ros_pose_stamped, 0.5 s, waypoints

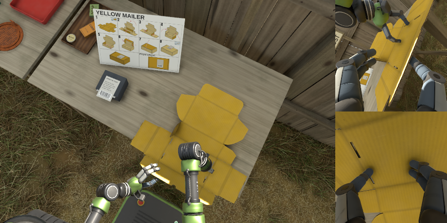R 493 -55 869, 7 0 -100, 14 99 1, 80, tips 0 -49 145, 12 47 146, -12 47 147. L 356 99 919, 85 -50 -13, -33 -32 -89, 71, tips 0 48 146, 12 -40 147, -12 -41 147. Base. Camera 325 33 2179, 23 12 -96, 48 -88 0
right_pose: {position: {x: 0.4928, y: -0.0547, z: 0.8695}, orientation: {x: 0.070, y: 0.997, z: 0.004, w: 0.037}}
right_gripper: {position: 0.0796}
right_thumb: {thumb_x: 0.0000, thumb_y: -0.0493, thumb_z: 0.1453}
right_index: {index_x: 0.0115, index_y: 0.0475, index_z: 0.1463}
right_middle: {middle_x: -0.0115, middle_y: 0.0474, middle_z: 0.1468}
left_pose: {position: {x: 0.3557, y: 0.0988, z: 0.9195}, orientation: {x: -0.514, y: 0.550, z: -0.631, w: 0.187}}
left_gripper: {position: 0.0713}
left_thumb: {thumb_x: 0.0000, thumb_y: 0.0477, thumb_z: 0.1457}
left_index: {index_x: 0.0115, index_y: -0.0404, index_z: 0.1466}
left_middle: {middle_x: -0.0115, middle_y: -0.0410, middle_z: 0.1469}
base: {forward: 0.0000, left: 0.0000, turn_left: 0.000}

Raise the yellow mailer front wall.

right_pose: {position: {x: 0.4889, y: -0.0562, z: 0.8566}, orientation: {x: 0.068, y: 0.997, z: 0.005, w: 0.034}}
right_gripper: {position: 0.0646}
right_thumb: {thumb_x: 0.0000, thumb_y: -0.0453, thumb_z: 0.1463}
right_index: {index_x: 0.0115, index_y: 0.0455, index_z: 0.1470}
right_middle: {middle_x: -0.0115, middle_y: 0.0477, middle_z: 0.1468}
left_pose: {position: {x: 0.4097, y: 0.1037, z: 0.9481}, orientation: {x: -0.525, y: 0.472, z: -0.662, w: 0.251}}
left_gripper: {position: 0.0521}
left_thumb: {thumb_x: 0.0000, thumb_y: 0.0365, thumb_z: 0.1447}
left_index: {index_x: 0.0115, index_y: -0.0407, index_z: 0.1470}
left_middle: {middle_x: -0.0115, middle_y: -0.0413, middle_z: 0.1469}
base: {forward: 0.0001, left: 0.0000, turn_left: 0.000}
